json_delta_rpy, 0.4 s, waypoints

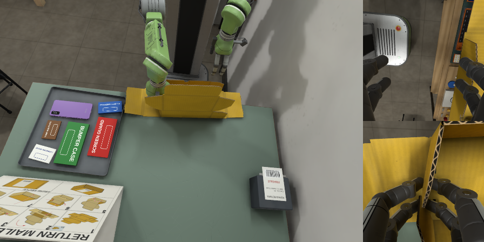R 536 -115 17, 1 0 -100, -7 100 0, 0, tips 19 -5 146, 18 9 146, -18 7 146, -18 -7 146. L 349 122 99, 0 0 -100, 100 6 0, 100, tips 18 58 147, 18 -58 147, -18 -58 146, -18 58 146. Base. Camera 976 -60 808, -41 6 -91, -7 99 10

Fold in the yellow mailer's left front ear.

{"right": {"position": {"x": -2.0, "y": -2.1, "z": -10.1}, "rotation": {"roll": -0.2, "pitch": 0.4, "yaw": 0.0}, "thumb": {"thumb_x": 0.0, "thumb_y": 9.3, "thumb_z": -4.2}, "index": {"index_x": 0.0, "index_y": -16.4, "index_z": -7.1}, "middle": {"middle_x": 0.0, "middle_y": -14.0, "middle_z": -6.0}, "ring": {"ring_x": 0.0, "ring_y": 13.9, "ring_z": -6.3}}, "left": {"position": {"x": -6.3, "y": 17.6, "z": -38.3}, "rotation": {"roll": 0.0, "pitch": 0.1, "yaw": 0.0}, "thumb": {"thumb_x": 0.0, "thumb_y": 0.1, "thumb_z": 0.0}, "index": {"index_x": 0.0, "index_y": -0.3, "index_z": -0.1}, "middle": {"middle_x": 0.0, "middle_y": 0.2, "middle_z": 0.1}, "ring": {"ring_x": 0.0, "ring_y": -0.1, "ring_z": -0.1}}}
